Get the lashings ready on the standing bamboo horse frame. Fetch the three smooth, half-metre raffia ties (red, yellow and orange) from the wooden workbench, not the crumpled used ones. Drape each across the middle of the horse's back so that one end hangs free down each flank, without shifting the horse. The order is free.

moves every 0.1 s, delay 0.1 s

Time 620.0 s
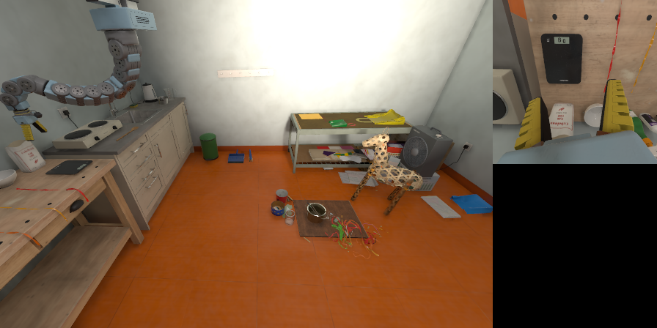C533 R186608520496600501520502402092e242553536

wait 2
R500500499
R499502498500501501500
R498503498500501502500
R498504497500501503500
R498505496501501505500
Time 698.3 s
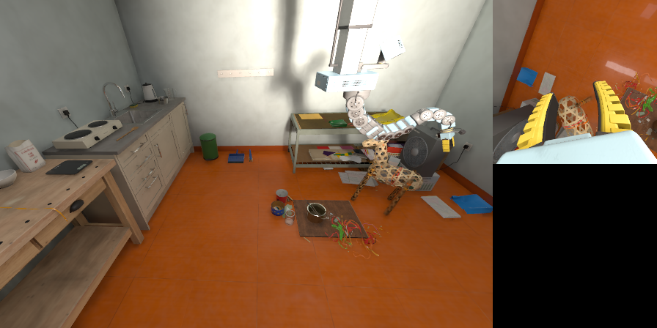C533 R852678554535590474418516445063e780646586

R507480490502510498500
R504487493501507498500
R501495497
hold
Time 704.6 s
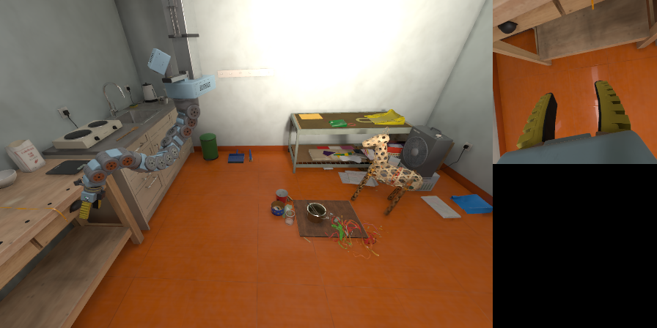C533 R294670426461590480495520598067e348638479

B504488477
B503490481
B502492485
B502494489
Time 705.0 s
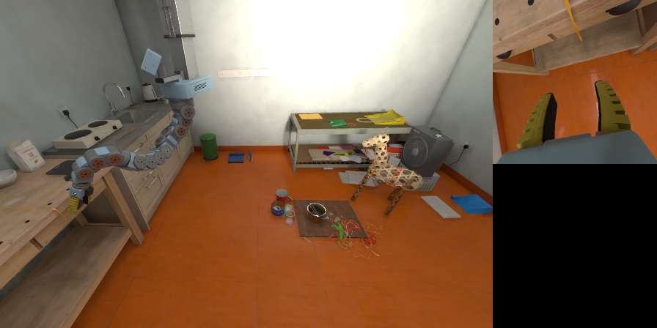C533 R278670434459590483502520598067e336638483

B502496493
hold
hold
hold
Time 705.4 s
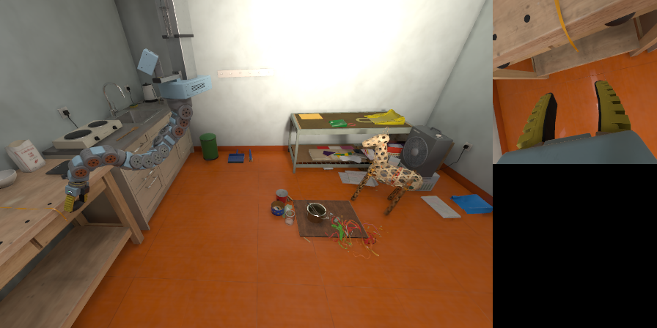C533 R273670436459590483504520598067e334638484

hold
hold
R495506500500500500496
R489512501500500500488
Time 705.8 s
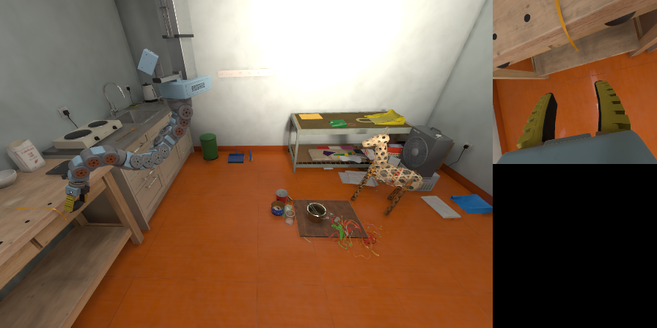C533 R273670436459590483503520598067e333639484

R480520502
R473528501500500500490
R467534502500499500500
R466533502499499500494
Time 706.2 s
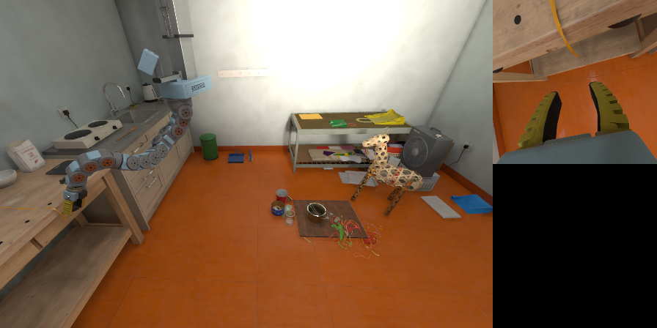C533 R263681436459590485504519598047e323642487

R469528502
R473521502
R477516501
R479512501
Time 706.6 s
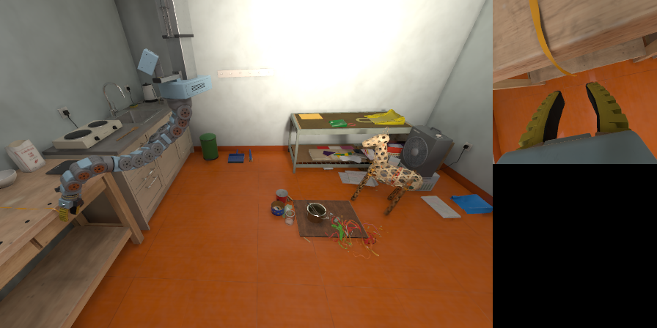C533 R250692437459590485504518598042e312642491

R481507502
R485506501
R492504501
hold
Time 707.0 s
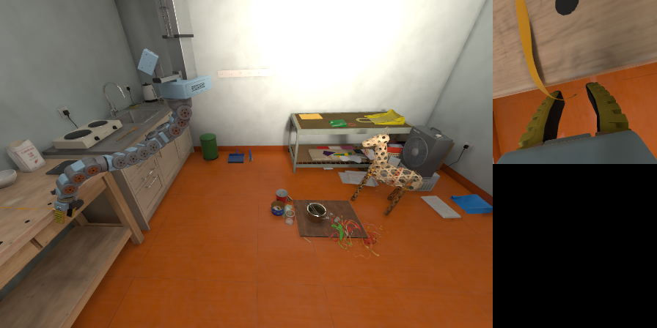C533 R243696438459590484503519598042e306640492

hold
R500500499500500500460
R500500500500500500460
R500499500500500500460
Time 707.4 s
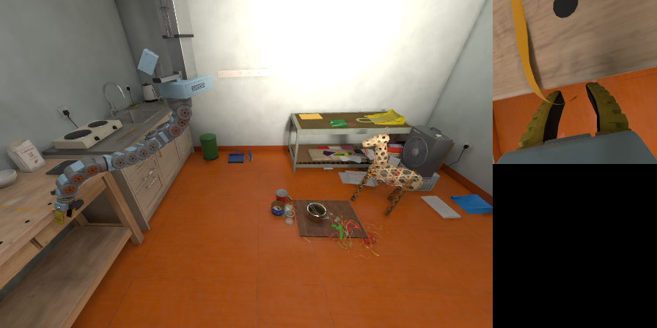C533 R243696438459590484503519598040e306640492

hold
hold
hold
hold
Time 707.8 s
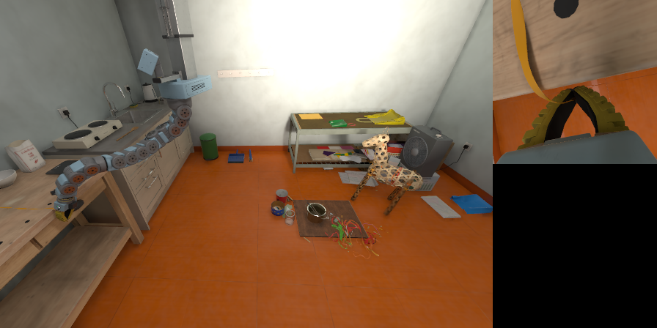C533 R243696438459590484503519598000e306640492

hold
hold
hold
hold
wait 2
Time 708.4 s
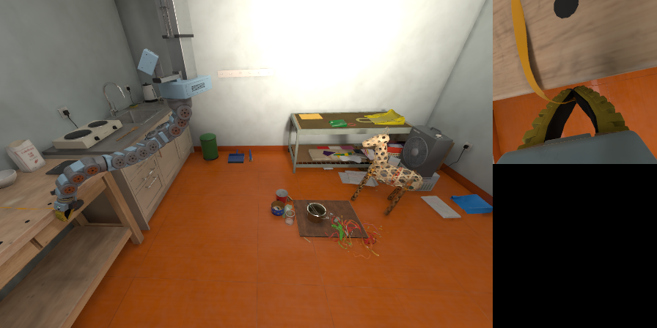C533 R243696438459590484503519598000e306640492

hold
R503495499
R508488499
R515480499500499500500
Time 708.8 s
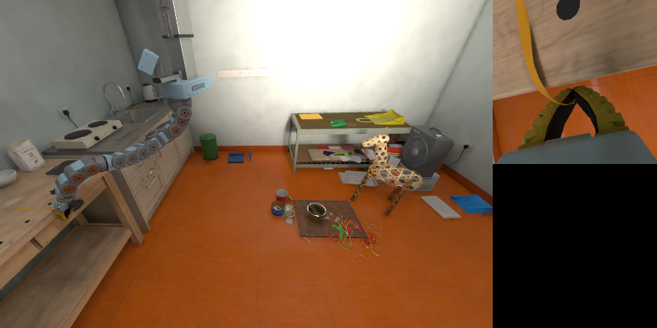C533 R244693438459590483503520598000e308640492

R520473498500498500500
R523469494501495500500
R524467491502491501500
R522472489503487502500e512484496
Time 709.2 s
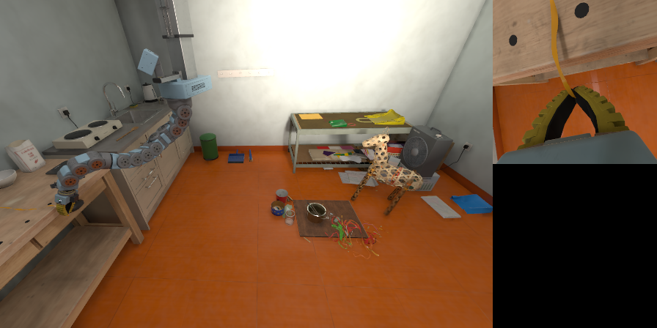C533 R253682436460589481497520598000e314640491

R519479488504484502500e505482498
R516482488504483502500e505486498
R516483487503483502500
R516484488503483502500
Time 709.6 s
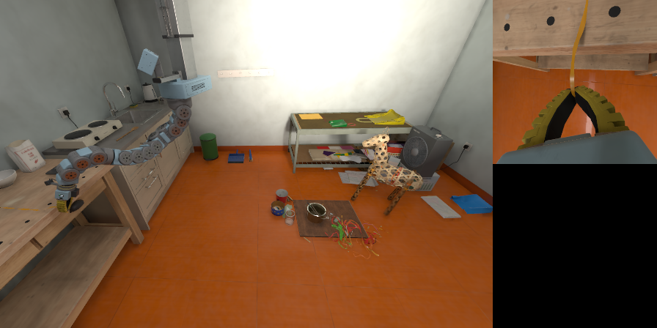C533 R262671430462589475470514594000e319633489

R516483489503483502500
R516483489502484502500
R517484489502484502500
R515486490502485502500
